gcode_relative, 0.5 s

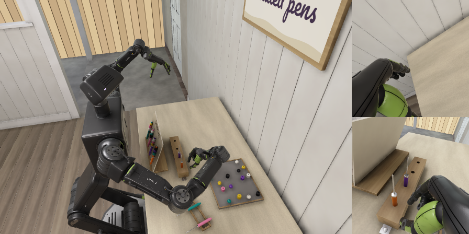R 401 -104 81, -52 2 -85, -4 100 5, 15, tips 15 26 124, 15 68 126, 7 44 74, -10 40 66, -21 39 59. L 339 431 348, 0 0 -100, -99 -10 0, 96, tips 15 12 123, 21 -106 124, 4 -106 125, -13 -107 122, -28 -104 102. Base. Camera 205 -893 1035, 13 78 -62, 98 -20 -5

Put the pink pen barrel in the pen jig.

T1 G91 G1 X-4.6 Y-79.1 Z-0.4 A2.1 B-20.2 C3.0 S14.9
T2 G91 G1 X0.0 Y0.1 Z0.0
